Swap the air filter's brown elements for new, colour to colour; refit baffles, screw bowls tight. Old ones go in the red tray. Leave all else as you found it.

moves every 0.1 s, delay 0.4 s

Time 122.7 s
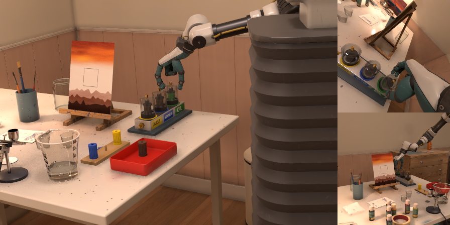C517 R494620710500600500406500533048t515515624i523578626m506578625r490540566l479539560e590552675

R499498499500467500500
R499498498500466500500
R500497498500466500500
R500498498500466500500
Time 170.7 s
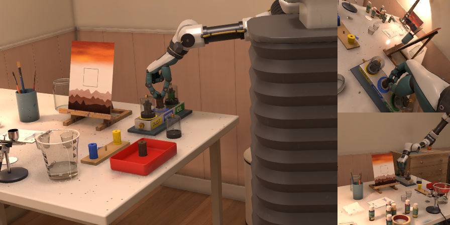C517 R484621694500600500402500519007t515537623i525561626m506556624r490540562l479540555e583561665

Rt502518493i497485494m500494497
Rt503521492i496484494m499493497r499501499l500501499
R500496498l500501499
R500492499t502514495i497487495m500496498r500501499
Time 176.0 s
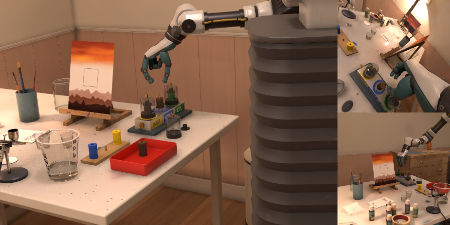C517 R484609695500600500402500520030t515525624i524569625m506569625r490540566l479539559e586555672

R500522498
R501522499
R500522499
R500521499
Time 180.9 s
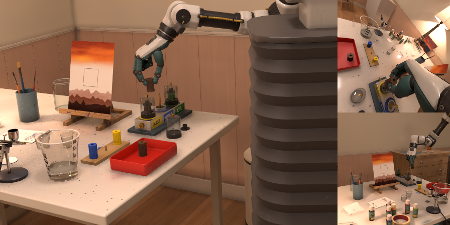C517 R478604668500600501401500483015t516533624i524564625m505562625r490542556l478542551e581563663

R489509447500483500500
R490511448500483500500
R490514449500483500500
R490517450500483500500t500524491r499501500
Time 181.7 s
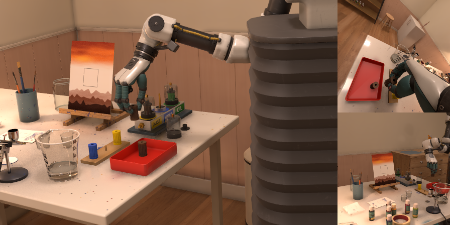C517 R466612624500600501423500436015t516533624i524564625m505562625r490542556l478542551e560575623

R500515497500495500500
R501504499
R501498499500500501500
hold
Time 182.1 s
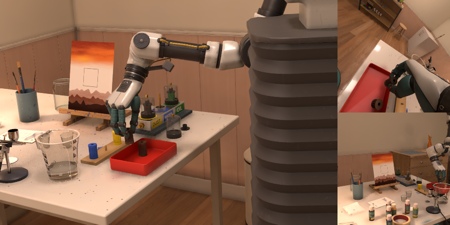C517 R463624610500600501439501421015t515533624i524564625m505562625r490543556l478542551e552573612

R501500499
R501509499
R501517499
R500519500
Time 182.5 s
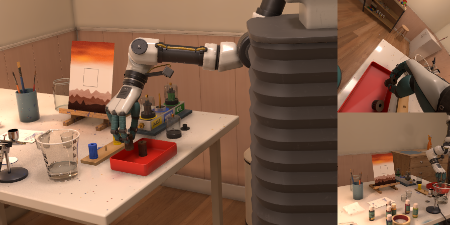C517 R463627610500600500441500419015t515533624i524563625m505562625r490543556l478542551e551572613

R500517500
R501513499
R501508499
R500503499
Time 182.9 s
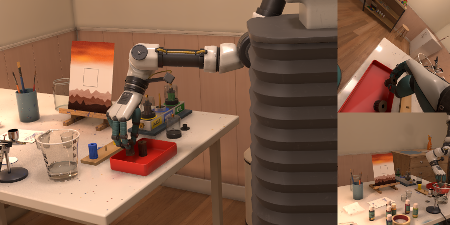C517 R463633610500600500441500419015t515533624i524563625m505562625r490543556l478542551e551572613

hold
hold
R501499499500501500500t500519493i499490497m500491496
Rt500507498i500497499m500497499
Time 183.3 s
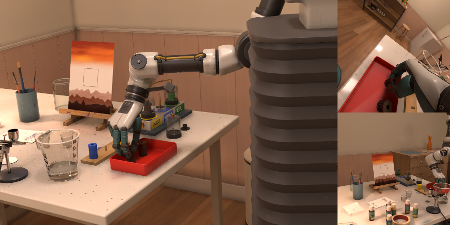C517 R463637610500600500441500419015t515533624i524563625m505562624r490543556l478542551e550572613

Rt500499500i500501500m500501500
R500497499500499500500t500497500i499503500m500503500
R500489499t500495500i499505500m500505500
R500480500500500500500t500493500i499507500m501506500r500499502l500500503
R498476500500504500500i500505500r500498506l500499503
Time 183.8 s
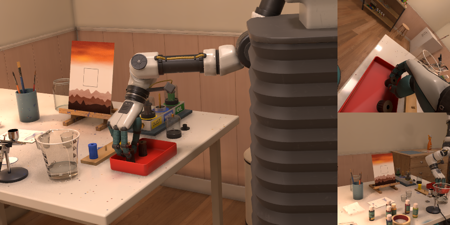C517 R463637610500600500440500420015t515532624i524563625m505562625r490543556l478542551e550572613

R493476501500507500500t500497500i500500501r500499504l501498506
R481480505500510500500l500499503
R467486510500512500500r500500502l500500503
R457492514500513500500m500500501l500500502
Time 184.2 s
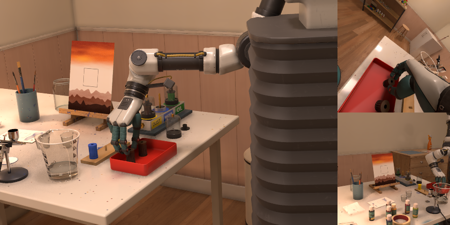C517 R463633610500600500441500419026t515527624i523569625m505567625r490542557l478542552e551572613

R455497515500513500500r500500502
R459499514500513500500r500500502
R468499511501511501500r500500502l501500501
R482499506501507501500r500500502
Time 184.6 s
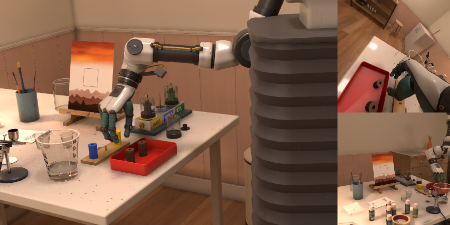C517 R455625613500600500430500428031t515524624i523569626m506570625r490541561l478540557e546570614

hold
Rr500499501l500499501
Rr500499501
hold
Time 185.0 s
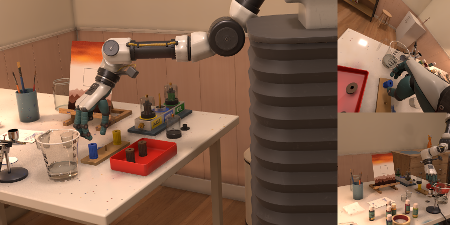C517 R437625620500600500418500443031t515524624i523569626m506570626r490541564l478540559e530561617

hold
hold
R501499498
hold
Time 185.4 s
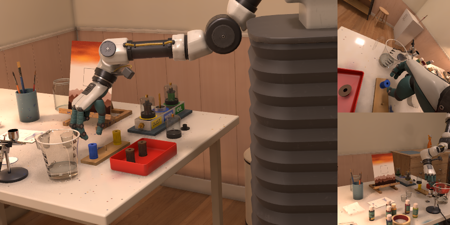C517 R436625620500600500417500444031t515524624i523569626m506570626r490540566l478539560e530561617

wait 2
R501506499
R501513499
R501516500
R500516500
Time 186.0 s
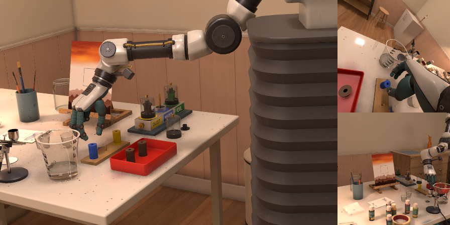C517 R436626620500600500417500444031t515524624i523569626m506570626r490540566l478539560e530561617

R501514499
R501510499
hold
hold
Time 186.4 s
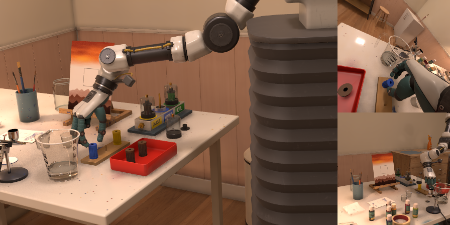C517 R436632620500600500417500444031t515524624i523569626m506570626r490540566l478539560e529560618

hold
hold
R501499499t500505500i500494499m500494499
hold
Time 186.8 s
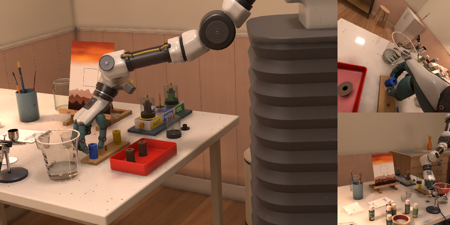C517 R436636620500600500417500444031t515524624i523569626m506570626r490540566l478539560e527559618

Ri500494500m500495500
Rt500504500i500496500m500496500
Rt500499500i500496500m500496500
Ri501500500m500498500
Rt501508498i500497499m500498499r500500499l501500499
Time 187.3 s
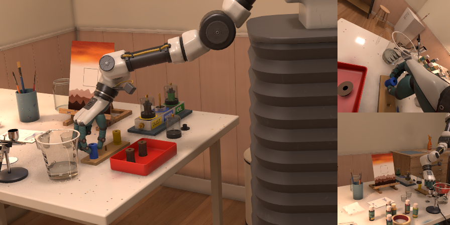C517 R436636620500600500417500444021t515528624i523564625m506564625r490540566l478539560e527559618

Rt502517496i499494498m500495498r500500497l501500497
hold
Ri499492498m500493497r500500497l501500497
Rt501513496r500500497l501501497
hold
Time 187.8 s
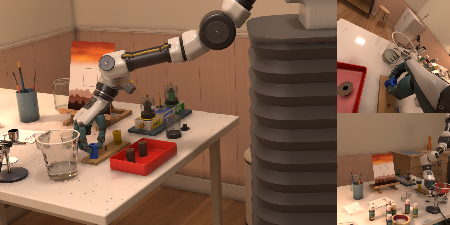C517 R436636620500600500417500444019t515528624i524562625m506562625r490540566l478539560e527559618

Rt501514496i498492497r500500497l500500498
R501496499t501515496m500492497r500501497l500500498
R501487499i498492497l500500498
R501477499500501500500t501516495r500501498l500501498
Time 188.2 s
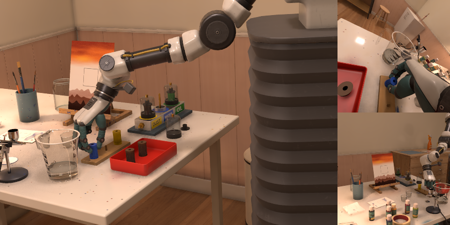C517 R436636620500600500417500444016t515530624i524561625m506562625r490540562l479539556e527559618

R503469503500504500500r500501498
R507466509500507500500t501517495l500501499
R514464521500510500500t502518494i498491497m499491496r500501499l500501499
R520465531500511500500t502519494i498490497r500501499l500501499
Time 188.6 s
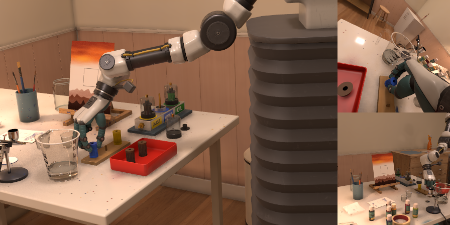C517 R436633620500600500417500444016t515530624i524561625m506562625r490541558l479540553e529560618

R524470538500511499500r499501499
R525475541500511499500r499501499
R525478543500511500500
R526480543500511500500
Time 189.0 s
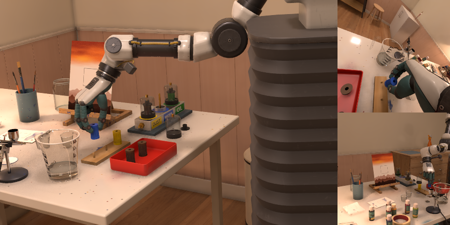C517 R439620624499600500412499452016t515530624i524561625m506562625r490541557l478541551e536565618

R527483543500512500500
R527485544500512500500
R527486545500511500500
R527487545500511500500
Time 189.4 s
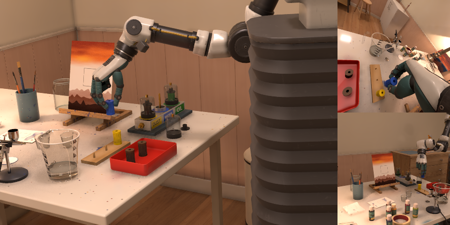C517 R450609642500600500405500468016t515531624i524561625m505562625r490543556l478542551e548570629

R528490545500511499500
R528492546500511499500
R527495545500511500500
R526499544500512500500
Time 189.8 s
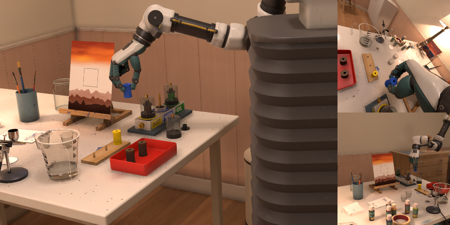C517 R464603663499600500401499486016t515531624i524561625m505562625r490543556l478542551e566568651

R524505539500512500500
R520510533501511500500
R512516519501508500500
R505517507500506500500
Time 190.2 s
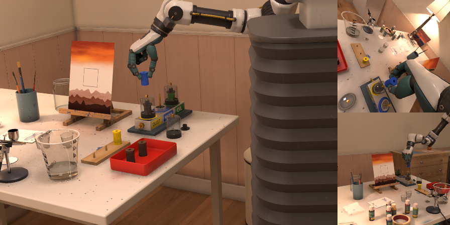C517 R477600682500600500400500503016t515531624i524561625m505562625r490543556l478542551e581557671

R501511500
R499503499
hold
hold
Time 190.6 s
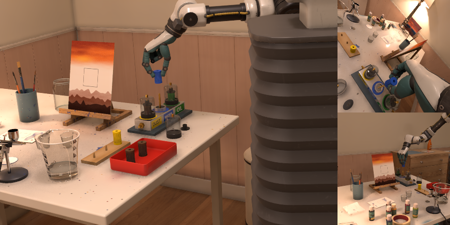C517 R484606694500600500402500517016t515531624i524561625m505562625r490543556l478542551e587553674

hold
hold
R500498499
hold
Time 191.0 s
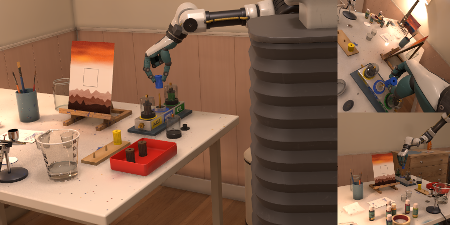C517 R484608694500600500402500519016t515531624i524561625m505562625r490543556l478542551e587554673

R499498499
hold
R500498499
hold
R500501499
R500507499t501518494
R499510499
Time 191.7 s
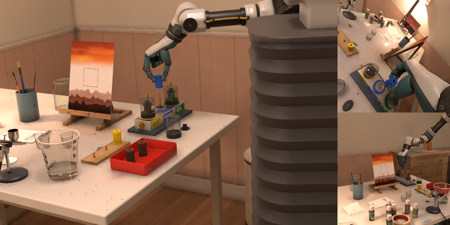C517 R484608694500600500402500519016t515531624i524561625m505562625r490543556l478542551e586554673

R499508499
R500506499
R500504499
R500503499
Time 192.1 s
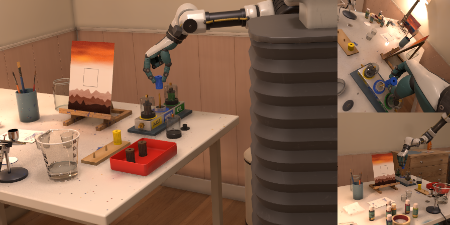C517 R484609694500600500402500519016t515531624i524561625m505562625r490543556l478542551e586555672

R500504499
R500503499
hold
hold
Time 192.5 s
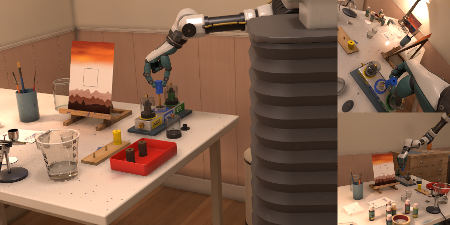C517 R484613694500600500402500519015t514531624i524561625m505562625r490543556l478542551e585557670

R501507499
R501513499
R500518499
R500519499
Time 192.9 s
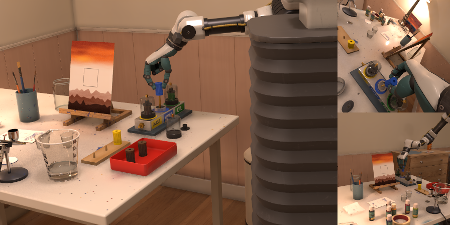C517 R484614694500600500402500519015t514531624i524561625m505562625r490543556l478542551e585558669

R501520499
R501519499
R501516499
R500513499
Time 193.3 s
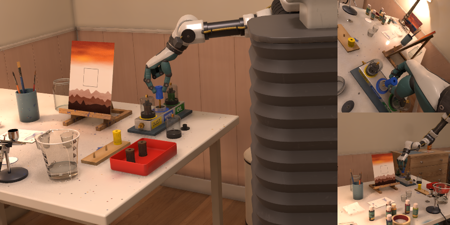C517 R484618694499600500402499519015t514531624i524561625m505562625r490543556l478542551e584560667

R500511499
R501508499
R501506499
hold
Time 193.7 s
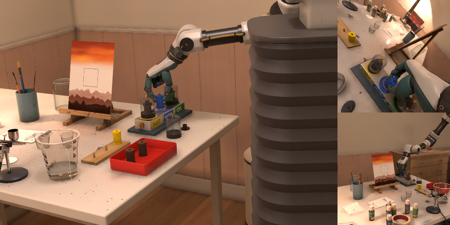C517 R484626694499600500402499519015t514531624i524561625m505562625r490543556l478542551e581563662

hold
hold
R501506499t503525491i497487495m500490496
R501508499t503526490m500489496
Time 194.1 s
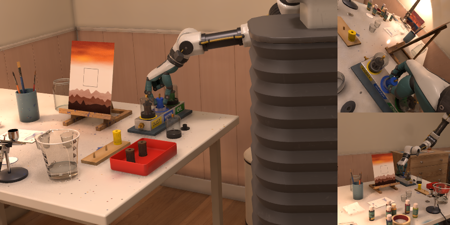C517 R484628694499600500402499519015t514530624i524560625m505561624r490543556l478542551e581563662

R501510499t503527490
R501509500
R501508500
R500499499
hold
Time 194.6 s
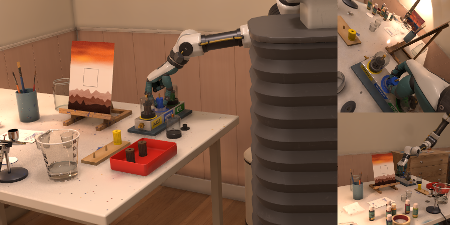C517 R484629694499600500402499519015t514531624i524560625m505561625r490543556l478542551e580564661

Ri497486495m501487494
hold
hold
R500500499
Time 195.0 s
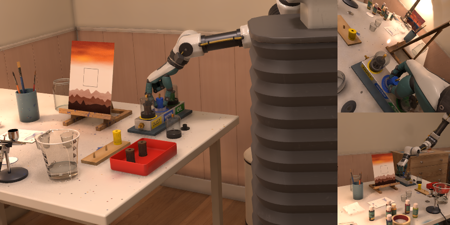C517 R484629694500600500402500519015t513531624i524560625m505561625r490543556l478542551e580564661

R500499499
hold
hold
hold
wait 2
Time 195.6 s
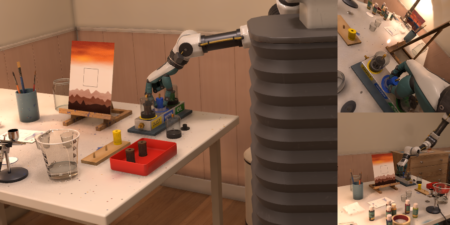C517 R484629694500600500402500519015t514531624i524560625m507562625r490543556l478542551e580564661

hold
Rt505526490m499487494
Rt504523492i498488496m499489495
R500499499500501500500t501510497i499495498m500495498
R500500500501502499500t500499500i500501500m501501500
R500500500501501499500t500497500i500503500m501503500
R501499499500499499500t500496500i499505500m500505500
R501491499t500494500i499507500m500507500r500500503l500499503
R500480499500499500500t501496500i499507500m500507500r500499503
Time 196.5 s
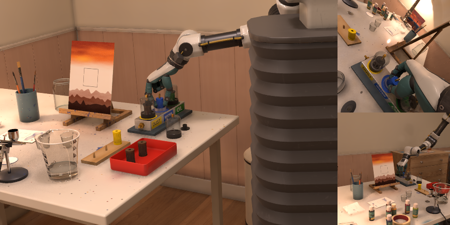C517 R484629694499600500402500520016t514530624i524561625m506562625r490543556l478542551e580564661

R500472499i500504500m500503500r500498507l501498506
R500471498500501500500i501501500r500499504
R505474493500503500500m500499500l500500503
R512480488500504500500i500499500m500499500r500500502l500500502
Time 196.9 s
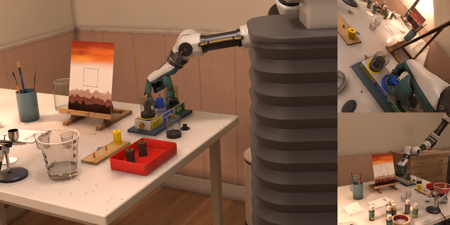C517 R484628694501600500402501520026t514526624i523566625m506567625r490542556l478541551e581564661

R521493479500505500500
R529505471500506500500r500500502
R532519468500506500500r500500502l501500501
R530528471500505500500
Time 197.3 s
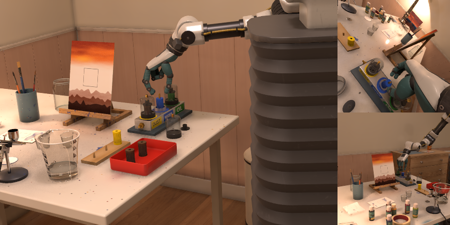C517 R485617693500600500402500521031t515524624i524570625m506570625r490541562l478539557e585560667

R524533476500505500500l501500501
R516532483500505499500r500499501
R508521491500504499500
R502508497
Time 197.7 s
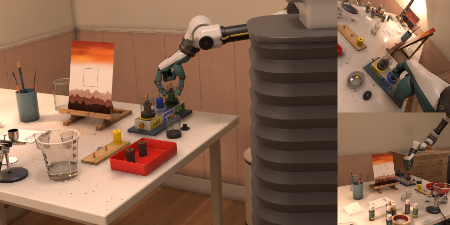C517 R495619682500600500404500529031t515524624i524569625m506570625r490541564l478539559e597561662

hold
hold
R499498499
hold
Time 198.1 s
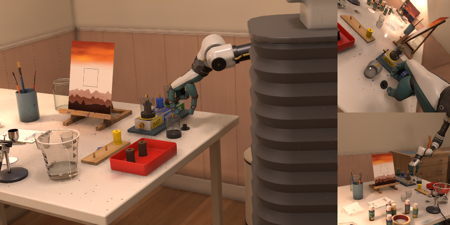C517 R503632675501600500407501536031t515524624i523569625m506570625r490540566l479539560e602567649

hold
R498499499
hold
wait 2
R501506499m500499500
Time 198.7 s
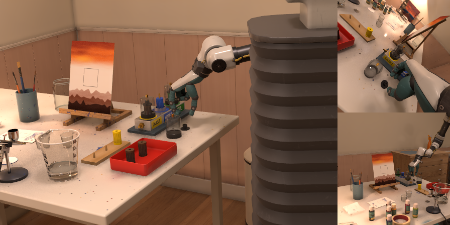C517 R503632675501600500407501536031t515524624i523569625m506570625r490540566l479539560e602567649

R502513499500500501500t501507499i500496499m500496499r500500499l500500499
R501517499t500504500i500496500m500496500r500501500l500499500
R500516499t501507499i500497500m500496499r500500499l500500499
R499514499t501516496i499492498m499492497r500500497l500501498
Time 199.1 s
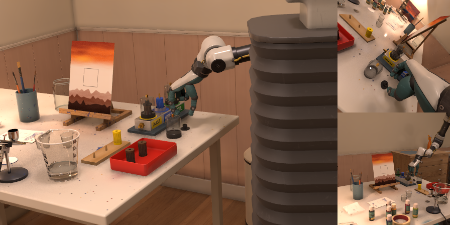C517 R503632675501600500407501536031t515524624i523569625m506570625r490540566l479539560e602567649

R499510499t500502500i500498500m500498500r501500500l501500500
R499505499t501508498i499495499m500495499r500501499l501500499
Rt499491502i501504501m500504502r500500502l500500501
R500499499t499492502m500504501l500500501
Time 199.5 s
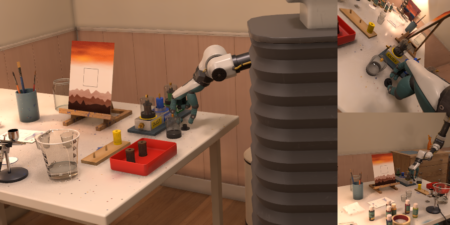C517 R503640675500600500407500536020t515530623i523565625m506565625r490540565l478539559e600569646

Rt499491502i501504501
Rt500496501
Rt500499500
R500499500
